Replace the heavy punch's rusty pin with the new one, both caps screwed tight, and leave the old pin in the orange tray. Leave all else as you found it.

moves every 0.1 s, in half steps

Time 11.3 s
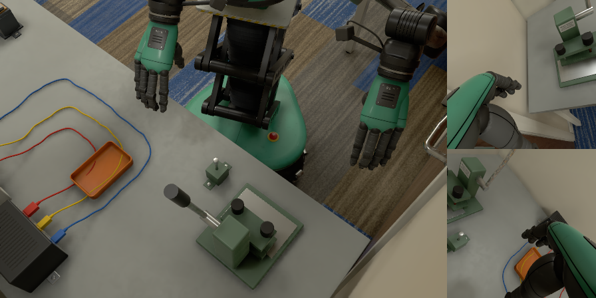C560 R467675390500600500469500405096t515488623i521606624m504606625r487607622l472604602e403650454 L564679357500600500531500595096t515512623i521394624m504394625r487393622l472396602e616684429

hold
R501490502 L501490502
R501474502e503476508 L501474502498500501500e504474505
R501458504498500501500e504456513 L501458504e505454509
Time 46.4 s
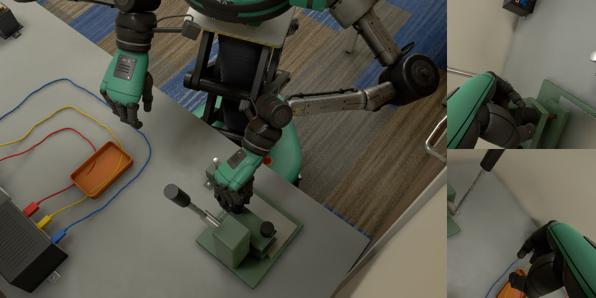C560 R457666365500600500465500406013t515527624i515566625m506543575r490540567l479539560e396640434 L502712336510588454594507534016t516474624i515432626m507455563r490457556l478459551e595685395

L508500499501594502500i500496499
L509498497499588503500i500498500m500500501r500501501l500500501
L509496495499586503500m500501505r500502503
L509498495501592502500m500502507r500503504l501502505
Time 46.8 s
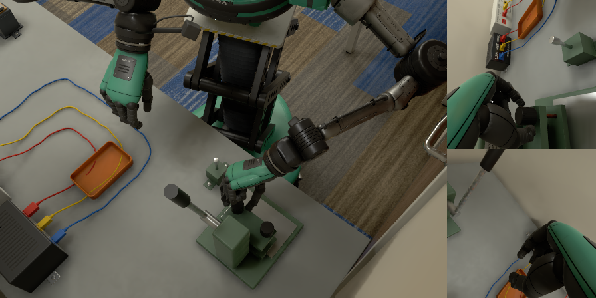C560 R456666365500600500465500406013t515527624i515566625m506543575r490540567l479539560e396640434 L503712335482588456596507473019t516477624i515429626m507456566r490458558l478459552e602677397

L506498494501598504500m500501508r500501506l501501503
L504498494501604504500m499500506r500501505l501503504
L504498492501612502500r500501503l501502503
L502498493500616500500m500500502r500500502
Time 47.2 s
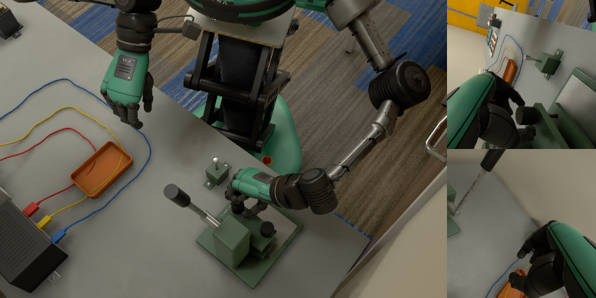C560 R457666365500600500465500406013t515527624i515566625m506543575r490540567l479539560e396640434 L503712335456588481553508416019t516477624i515429626m506457573r490460564l479462557e587682388

L499500492500616500500r500500502
L500500494499588498500m500500501l500499501
L499498498501546497500r500500502
Ll500499501
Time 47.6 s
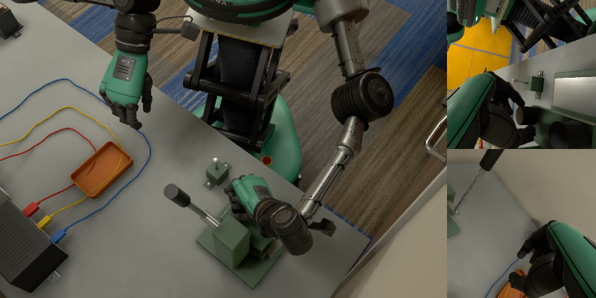C560 R456666365500600500465500406013t515527624i515566625m506543575r490540567l479539560e396639434 L503712335452588505506509401019t516477624i515429626m506457574r490460566l479461559e566677377

L501498504499502498500
L503498501l500500501
hold
hold
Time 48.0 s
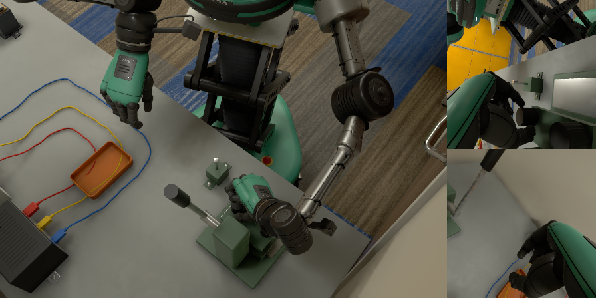C560 R457666365500600500465500406013t515527624i515566625m506543575r490540567l479539560e396640434 L503712335453588505506509401019t516477624i515429626m506457574r490460566l479461559e566677377

L498500501500498500500t499497500i500505500
L501500502500496500500t499495500i500506500
L501498502500492500500i500507500e516498503
L501498502500480500500t500499500
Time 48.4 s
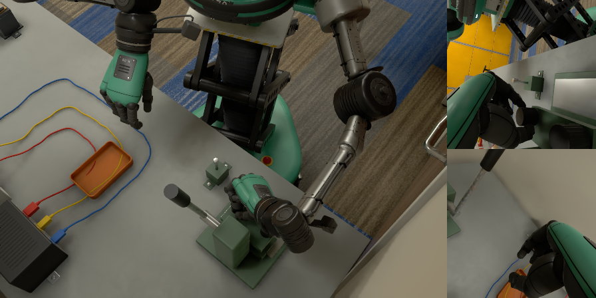C560 R457666365500600500465500406013t515527624i515566625m506543575r490540567l479539560e396640434 L503712335453588503510509401014t515474625i515434626m506457574r490460566l479461560e567677377

L499498504500446500500t502484495i503517494m500500499r500500498l500499499
L499500509500412500500t503469488i505531486m500500497r500500497l501500497
L499498511501392502500t504467486i506533484e630518569
L499498509503386501500t505466486i505533484m500500497r500500497l501499497e622498571
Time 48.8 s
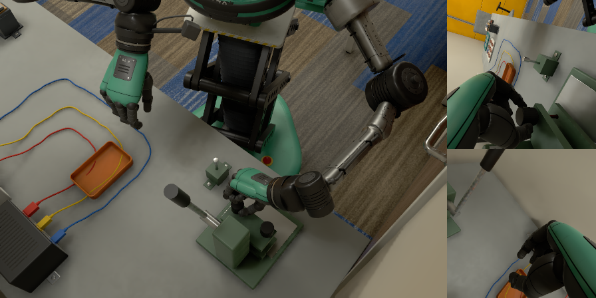C560 R456666365500600500465500406013t515527624i515566625m506543575r490540567l479539560e396640434 L503712335458588479557508418010t513472624i517436625m506457572r490460564l479461557e586681386

L496498508503392501500t507464484i505535482m500500497r500500497l501499497e598480562
L494498506500400500500t507467486i506533484m500500497
L493498504498408501500t506472489i505528488m500500497r500500497l500500498
L493500504499412503500t506476492i504524491m500500497l500500498e524500522
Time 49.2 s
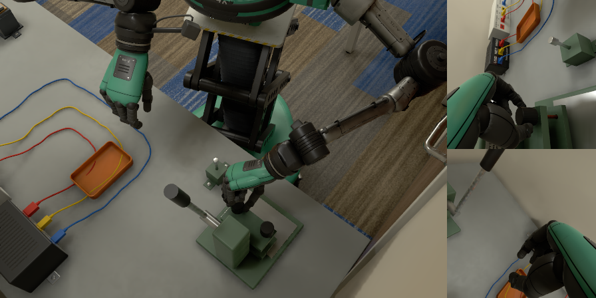C560 R456666365500600500465500406013t515527624i515566625m506543575r490540567l479539560e396639434 L502712335483588456597507476010t513472624i516436625m506457568r490460561l479460554e601677396

L493500504501414502500t505482494i503519493m500500497r500499497l500500498e499524511
L492500503500408500500t505484495i502516494m500500497l500499498e472544497
L492500501500402500500t505486496i500515495m500500497r500499498e444558483
L492498496498392501500t506484495i502517494m500499498r500499498
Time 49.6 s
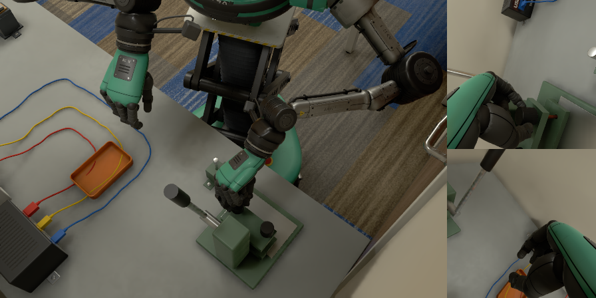C560 R457666365500600500465500406013t515527624i515566625m506543575r490540567l479539560e396639434 L502712335515588456589508546011t514472624i516435625m506456564r490459557l479459552e596684396

L492498494498388501500t505479493i503522492l500499499
L494496496498416501500t506473490i505528488m500499499r499499499
L496498499497458499500t506468487i506533485r499498499
L500498500t506466486i507534484
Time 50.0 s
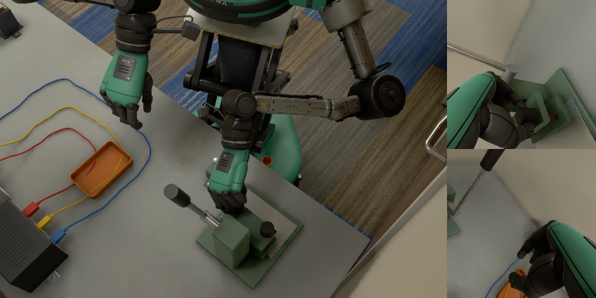C560 R456666365500600500465500406013t515527624i515566625m506543575r490540567l479539560e396640434 L502711335534588467558509581011t515472624i515436625m506455563r490458556l478458551e580694391

Lt506467486i507532485
Lt505471489i505528488
L501498502500502500500t502487496i502514496
L501496502500508500500t500501500i499500500
L502498506500540500500t500501500i499499500
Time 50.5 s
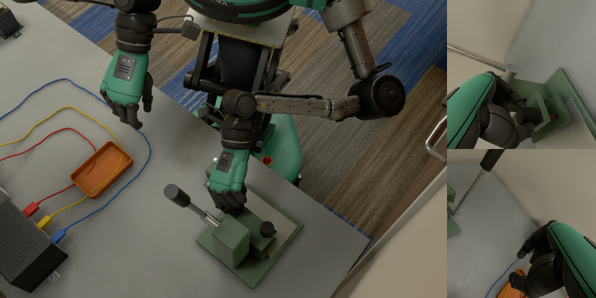C560 R456666365500600500465500406013t515527624i515566625m506543575r490540567l479539560e396640434 L502711335533588466560509580012t515472624i515435625m506455563r490457556l478458551e580694391

L506500506500580500500t500502500i500499500
L511500507500602500500t500501500i500499500
L510498505501602502500t499503500i500497500
L509498503501596502500i500498499
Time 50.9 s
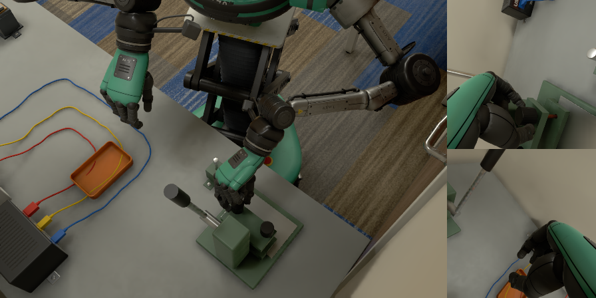C560 R457666365500600500465500406013t515527624i515566625m506543575r490540567l479539560e396640434 L502712336509588453595507531016t515475624i515432626m506455563r490457556l478458551e598684396

L508498499501590502500t500502500
L509498495501586502500t500501500i500499500m500501504r500502503l500501503
L508496493501590504500m500502507r500503504
L508496493501596504500m500501509r500502506l501502506
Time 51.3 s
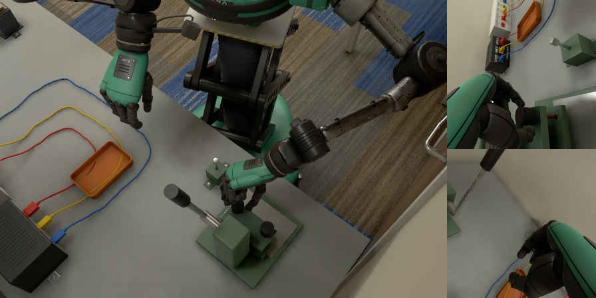C560 R456666365500600500465500406013t515527624i515566625m506543575r490540567l479539560e396640434 L503712336484588456597507478019t515477624i515430625m506456565r490458557l478459552e600679396

L506498494499602503500i500499500
L504498492499610503500m500500502l500500503
L504498492501614502500m500500502r500500502l500500502
L501500491500616500500m500500502r500500502l500500502e364472425
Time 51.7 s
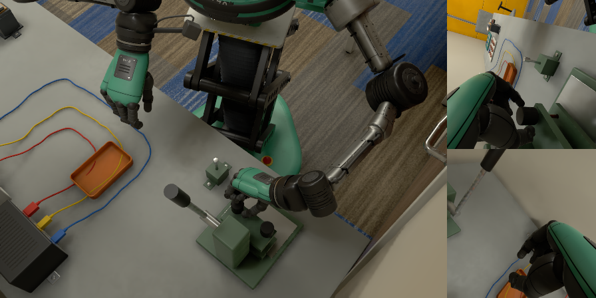C560 R457666365500600500465500406013t515527624i515566625m506543575r490540567l479539560e396640434 L503711335457588478558508419019t515477624i515429625m506457572r490460563l478460557e583682385

L500500494499600498500r500500502l501501502e376454438
L499496498501560497500m500499502r500500502
Lr500500502
hold
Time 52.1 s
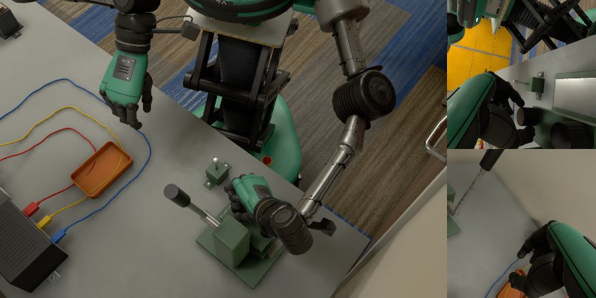C560 R456666365500600500465500406013t515527624i515566625m506543575r490540567l479539560e396639434 L503711335452588505506509401019t515477624i515429625m506457574r490460565l479461559e566676377

hold
hold
L497500499500498500500i500501500
L498500501500496500500t500496500i500504500
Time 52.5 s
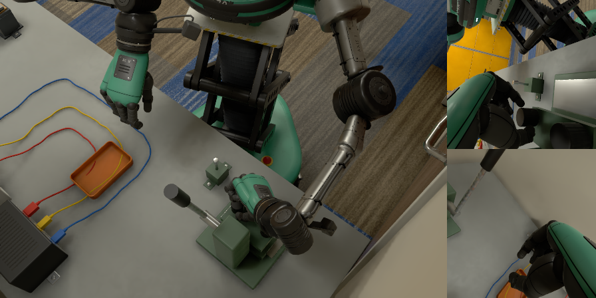C560 R457666365500600500465500406013t515527624i515566625m506543575r490540567l479539560e396639434 L503711335452588505506509401019t515477624i515429625m506456574r490460566l479461559e566676377

L500500500500492500500
L503500501500480500500i500504500
L502500506500446500500t500502500i500504500
L499498509500412500500t501497499i501504499e618524552
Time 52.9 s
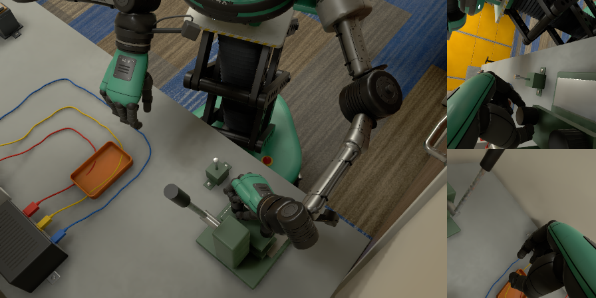C560 R456666365500600500465500406013t515527624i515566625m506543575r490540567l479539560e396639434 L503712335453588496524509403015t514474624i515433625m507456574r490460566l479461559e573679380

L499498511500392500500t502479494i503520493m500500497r500500498l500500498e632512568
L497498509500388500500t504463485i506535483r500500497l501500497e620496570
L494496508500392500500t506458480i507540478m500500497e597480563
L492498507501400502500m500500497r500500497l501499497e573472548
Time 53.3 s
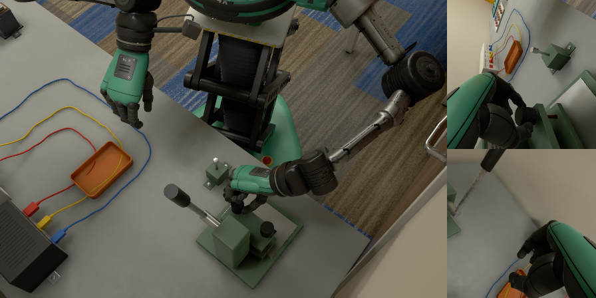C560 R457666365500600500465500406013t515527624i515566625m506543575r490540567l479539560e396640434 L503712335470589465584507446010t514471623i516435625m507456572r490460563l479461557e596679392

L491498505501406502500t507459479i507541477m500500497r500500497e549474532
L491498503499412503500m500500497l500500498e521498518
L490498501499416503500t507462482i506537481m500500497r500500497l500500498e498522507
L489498499501410502500t507465484i506535483m500500497l500500498e471542495
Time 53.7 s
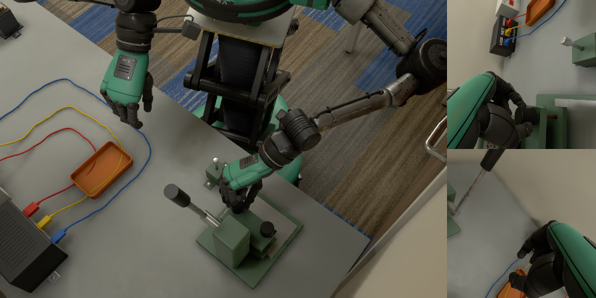C560 R457666365500600500465500406013t515527624i515566625m506543575r490540567l479539560e396640434 L502712336496588453600508505010t514471623i516435624m507456568r490460560l479461554e602677397

L491498497500402500500t506468487i505531486m500500497r500499497l500499498
L491498492498392501500t506471488i505528488m500500497l500499498
L493498492498388501500t505474490i504526490m500500497r500499498
L496496493498416501500t504476491i504524491m500499498r500499498l500499499
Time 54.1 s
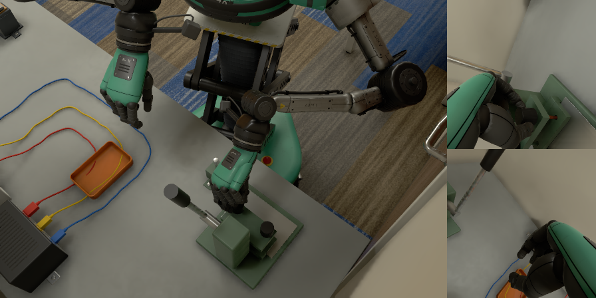C560 R457666365500600500465500406013t515527624i515566625m506543575r490540567l479539560e396639434 L501711336527588461572509569010t515471624i515435625m507456564r490459557l478459552e586690392

L499496496499458498500t504477492i504523492l500499499
L501498497r500499499
Lt504476491i504523491r499498499
L502498499t503478493i504521493r500499500
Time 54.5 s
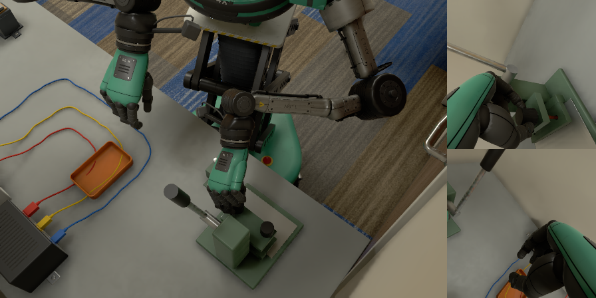C560 R457666365500600500465500406013t515527624i515566625m506543575r490540567l479539560e396639434 L501711335534588467558509581011t515472624i515435625m507455563r490458556l478458551e579693390

L502498499500502500500t501490497i502510497
L502498499500508500500t500501500i499500500r500501500
L504500501500540500500i499499500r500501500
L508500504499580498500t499501500i499498500
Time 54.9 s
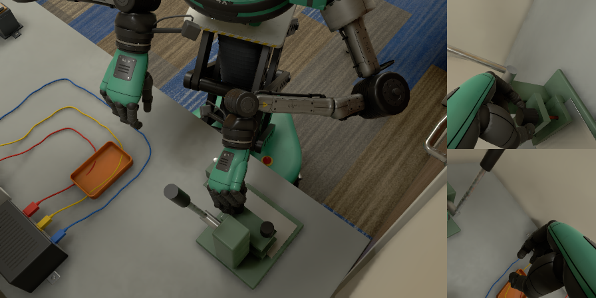C560 R456666365500600500465500406013t515527624i515566625m506543575r490540567l479539560e396639434 L501711335530588463566508574015t516474624i515434625m507455563r490458556l478458551e583691391

L511502507500602500500t499501500i500498500
L511500507501602502500t499503500i500496500
L509500503501596502500
L508498499501590502500
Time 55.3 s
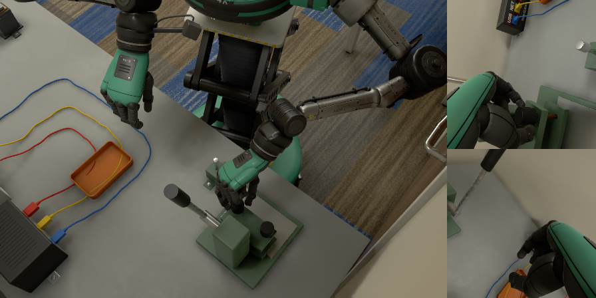C560 R457666365500600500465500406013t515527624i515566625m506543575r490540567l479539560e396639434 L502712336505588453597507523018t515476624i515431625m507455563r490458556l478458551e601679397

L507498496501584502500m500501504r500501504l500501503
L509498495501586502500m500502507
L506498494501594502500m500502508r499499505l501502506
L506498494501602504500m500500506r500501505
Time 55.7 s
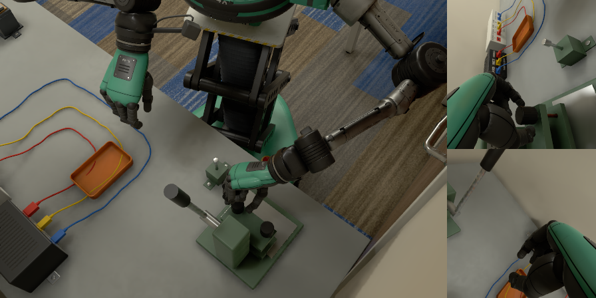C560 R457666365500600500465500406013t515527624i515566625m506543575r490540567l479539560e396639434 L503712335474588461590507456019t515477624i515430625m507457569r490459560l478460554e599678394

L504498494501608504500m499499504l500500503
L504498492501614502500m500500502r500501503l500500502
L500500494500618500500m500500502r500500502l500500502
L498500494499604498500r500500502
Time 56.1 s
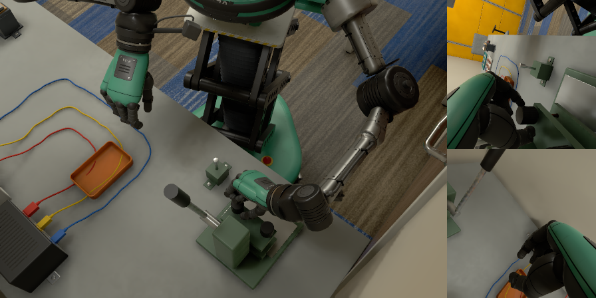C560 R457666365500600500465500406013t515527624i515566625m506543575r490540567l479539560e396639434 L503712335452587491533508406019t515477624i515429625m507457573r490460565l478460558e577680382

L499498498501562497500
L501498502501524497500
hold
L501498502
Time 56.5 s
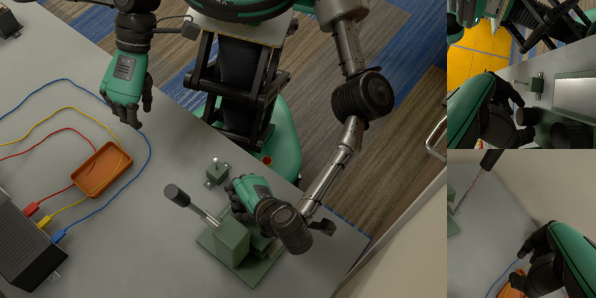C560 R457666365500600500465500406013t515527624i515566625m506543575r490540567l479539560e396639434 L503711335452588505506509401019t515477624i515429625m507457574r490460566l478461559e566677377

hold
hold
Lt500496500i500504500
hold
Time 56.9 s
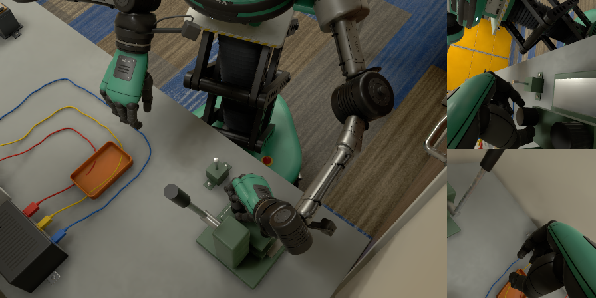C560 R456666365500600500465500406013t515527624i515566625m506543575r490540567l479539560e396639434 L503711335452588505506509401018t515477624i515430625m507457574r490460566l478461559e566677377

Li500504500
Lt500497500i500505500
L500500500t500502500
Lt500501500i500501500
Lt501496499i501504498r500500499
Lt501490498i501509497m500500497r500500497l501500498
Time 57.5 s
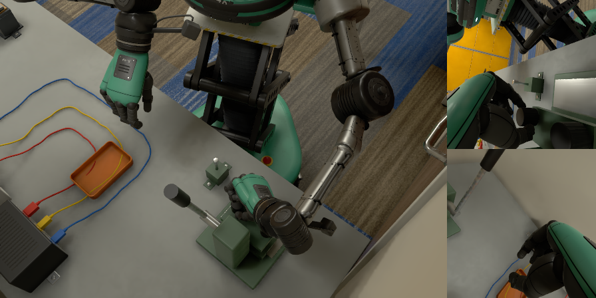C560 R457666365500600500465500406013t515527624i515566625m506543575r490540567l479539560e396639434 L503711335452588505506509401013t515474624i515435625m507457574r490460565l478461559e566677377

Lt501487497i501512496
Lm500500497r500500497l501500497
L500498500500498500500i502512497m500500497r500500497
L501498502500492500500t501490498m500500497r500500497l500500498e515498501
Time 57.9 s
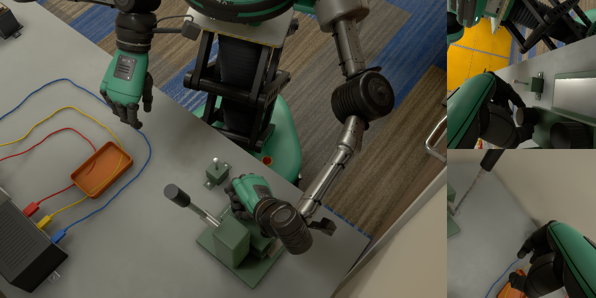C560 R457666365500600500465500406013t515527624i515566625m506543575r490540567l479539560e396639434 L503711335453588505507509401012t515473624i515435625m507457570r490460562l479460556e566677377

L499498504500460500500m500500497r500500497l500500498e559512519
L500498506500420500500m500500497r500500497l500499498
L499498509500394500500
L497498509500386500500m500500497r500499498l500499498
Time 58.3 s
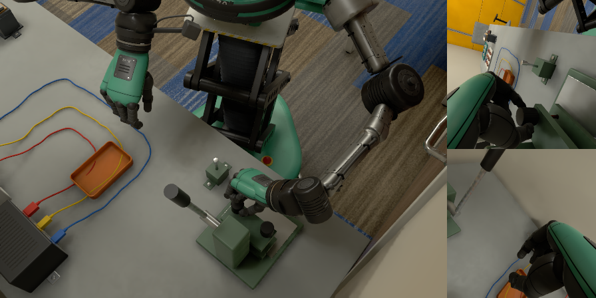C560 R457666365500600500465500406013t515527624i515566625m506543575r490540567l479539560e396640434 L503711335459588478559508419012t515473624i516435625m507457566r490460559l479460554e583681385

L494500508501390502500e608486565
L494500506501396502500
L493500504501402502500m500499498r499499499l500499498
L493500504501408502500e533488525
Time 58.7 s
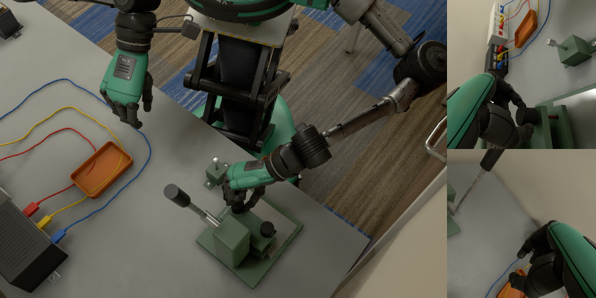C560 R456666365500600500465500406013t515527624i515566625m506543575r490540567l479539560e396640434 L502711335483588456597507478012t514473624i515435625m507456564r490459557l478459552e601677395

L492500503501414502500e507514515
L492502501500412500500m500499499r500499499e482536502
L491500499498406501500e456552489
L492500496498398501500e427564476
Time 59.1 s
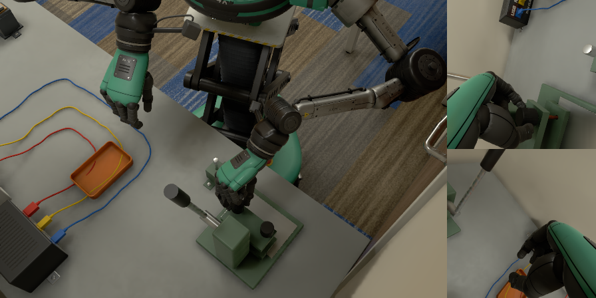C560 R457666365500600500465500406013t515527624i515566625m506543575r490540567l479539560e396639434 L502711335508588454595508531013t514473624i515435625m507455563r490458556l478458551e598682396

L492500494498390501500
L494498494498400501500
L497494497497440499500
L500492500499478498500
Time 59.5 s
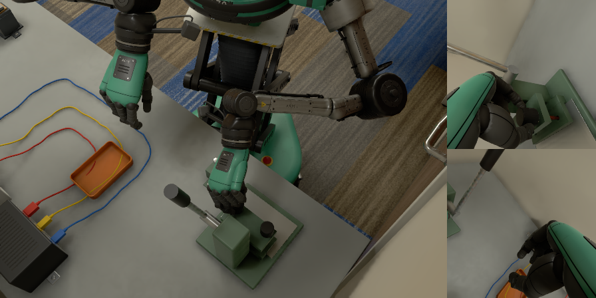C560 R456666365500600500465500406013t515527624i515566625m506543575r490540567l479539560e396639434 L501711335532588466559509580013t515473624i515436625m507455563r490458556l478458551e580693390

hold
hold
L500500500
hold
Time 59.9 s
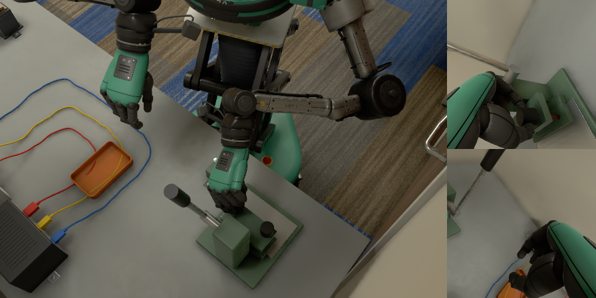C560 R457666365500600500465500406013t515527624i515566625m506543575r490540567l479539560e396639434 L502710335534588466558509581013t515473624i515436625m507455563r490458556l478458551e579693390

L500496500t501490498i501509498r500499499
L500490500t501491498i501508498
R508504499500496500500 L500482500t501492498
R523514494498486501500 L500474500t501493498i501507498
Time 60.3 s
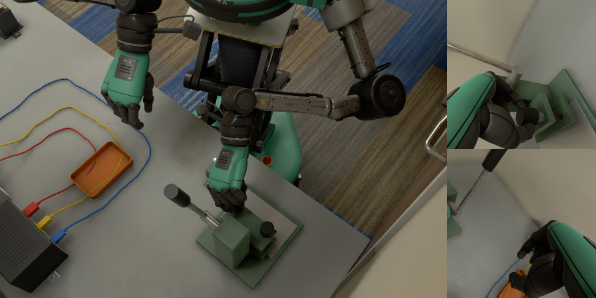C560 R458667364500600500467500406013t515527624i515566625m506543575r490540567l479539560e396640434 L502708335533588466558509581013t515473624i515435625m507455563r490457556l478458551e579692390

R544530487496476501500 L510470499500504500500
R564544477494466502500 L533470491500518500500
R579556465494466502500 L564478483500534500500
R587562450496472501500 L594490473500552500500
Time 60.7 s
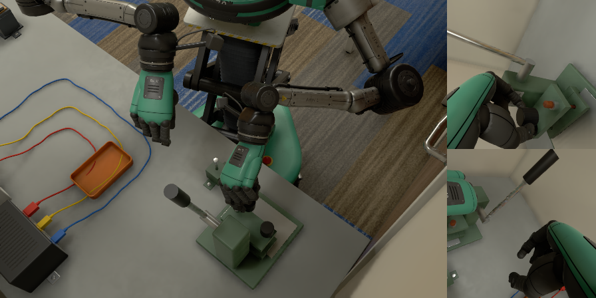C560 R471676359499600496488496401013t515527624i515566625m506543575r490540567l479539560e401643429 L510703332528588462570509571013t515473624i515435625m507455563r490457556l478458551e587688391

R586564442497478499500 L606498465500564500500e646402572
R585564438496482499500 L596500452500570500500t500493499i501506499
R581562440496486499500 L575498440501568502500r500500501
R579562438496486499500 L552496428499564503500m500500501
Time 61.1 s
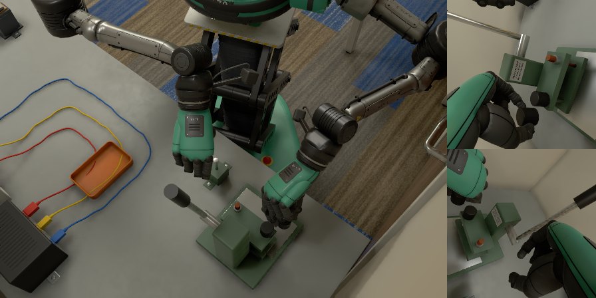C560 R488689346500600495500495400013t515527624i515566625m506543575r490540567l479539560e414649419 L527703322508588453595508531013t515473624i515435625m507455563r490457556l478458551e610671403

R575560440496486499500 L536498429499556503500l500500501
R567554446496486499500 L523500442499546503500
R554546459497490499500 L512498460499532503500
R535538474497494499500 L504498482498518501500
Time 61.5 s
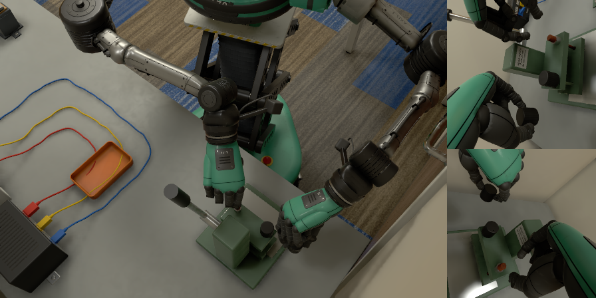C560 R500700336501600494509494401013t515527624i515566625m506543575r490540567l479539560e427654414 L531703311493588453600509503013t515473624i515435625m507455563r490457557l478458551e606674399

R519530487
R505516496
hold
hold
hold
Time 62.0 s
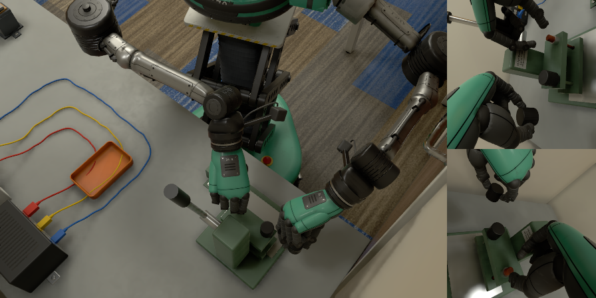C560 R502703335501600493509493401013t515527624i515566625m506543575r490540567l479539560e430656413 L531703311493588453600509501013t515473624i515435625m507455563r490457557l478458551e605674399

hold
L503500501
hold
hold
L500498500
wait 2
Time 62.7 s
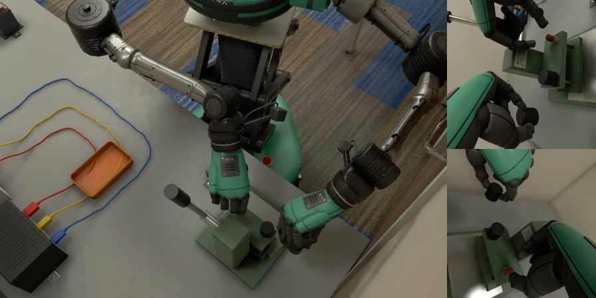C560 R502703335501600493509493401013t515527624i515566625m506543575r490540567l479539560e430656413 L531703311493588453600509501013t515473624i515435625m507455563r490457557l478458551e605674399

R496510501
R491526503
R491536503
R494536502
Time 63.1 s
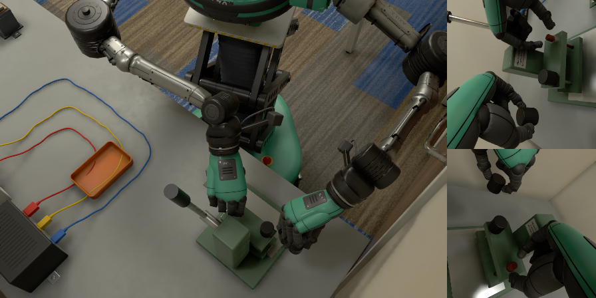C560 R500708335501600493509493401013t515527624i515566625m506543575r490540567l479539560e429658413 L531703311493588453600509501013t515473624i515435625m507455563r490457557l478458551e605674399

R498524501
hold
hold
hold
R499500498t500504500i499498500
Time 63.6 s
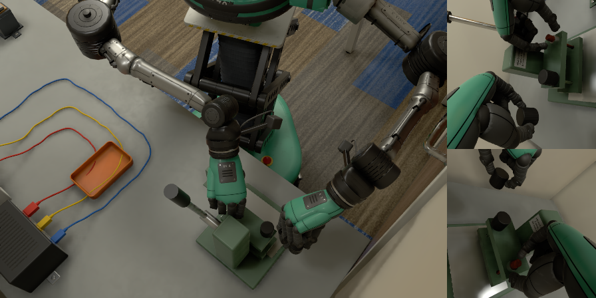C560 R500711335501600493509493401013t515527624i515566625m506543575r490540567l479539560e429659413 L531703311493588453600509501013t515473624i515435625m507455563r490457557l478458551e605674399

Rt500505500i500497500
R499500498i500497500
Rt500504500i500496500
Rt500503500
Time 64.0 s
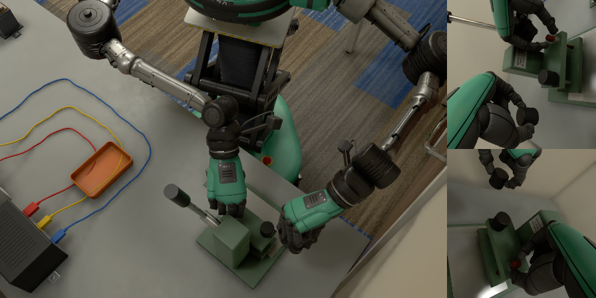C560 R500711335501600493509493401005t515532624i515562625m506543574r490540567l479539560e429659413 L531703311493588453600509501013t515473624i515435625m507455563r490457557l478458551e605674399

Rt500503500i500496500
Rt500504500i500496500
Ri500496500
Rt500499500i500496500
